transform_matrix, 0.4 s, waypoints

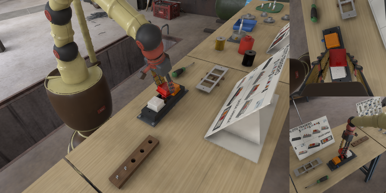R 641 82 124, -2 36 -93, 98 -18 -9, 52. Base. Camera 1005 -461 628, -51 56 -65, 78 62 -8
matrix: 0.204 0.979 -0.016 0.641 0.916 -0.185 0.356 0.082 0.346 -0.087 -0.934 0.124; gripper: 0.052
base: 0.000 0.000 0.000

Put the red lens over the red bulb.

matrix: 0.063 0.994 -0.089 0.627 0.939 -0.029 0.342 0.091 0.337 -0.105 -0.935 0.105; gripper: 0.042
